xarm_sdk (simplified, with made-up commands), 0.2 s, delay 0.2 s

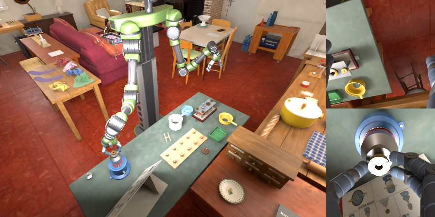R 459 -717 980, 0 1 -100, 28 96 1, 28, tips 0 -25 145, 12 20 146, -12 21 145. L 385 479 1068, 0 0 -100, 34 94 0, 126, tips 0 75 145, 12 -74 147, -12 -74 147. Base. Camera 1136 -902 1875, -56 51 -66, 69 72 -3
right.set_servo_cartesian([459.4, -717.3, 980.2, 179.5, -0.4, 163.7])
right.set_gripper_position(188)
right.move_thumb(0.0, -24.7, 145.1)
right.move_index(11.5, 20.2, 145.8)
right.move_middle(-11.5, 20.6, 145.5)
left.set_servo_cartesian([384.9, 479.2, 1067.6, 179.9, 0.1, 159.9])
left.set_gripper_position(850)
left.move_thumb(0.0, 75.2, 145.4)
left.move_index(11.5, -74.1, 146.5)
left.move_middle(-11.5, -74.1, 146.5)
base.move(0.0, 0.0, 0.0)

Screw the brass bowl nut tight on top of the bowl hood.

right.set_servo_cartesian([458.3, -718.0, 981.1, 179.9, -0.2, 204.8])
right.set_gripper_position(160)
right.move_thumb(0.0, -20.4, 144.3)
right.move_index(11.5, 17.6, 145.4)
right.move_middle(-11.5, 19.6, 145.9)
left.set_servo_cartesian([384.9, 479.1, 1067.6, 179.9, 0.1, 159.9])
